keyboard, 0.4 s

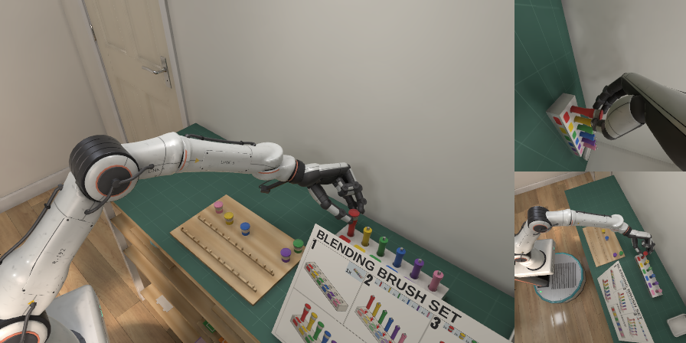R 233 734 733, 59 60 -53, 68 -1 74, 21, tips 22 46 176, 34 88 178, 8 89 177, -15 61 79, -31 60 72. Camera 856, -3 62 79, 100 4 0

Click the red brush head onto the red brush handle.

> x1 thumb -2 -17 5 index 1 7 1 middle 0 11 4
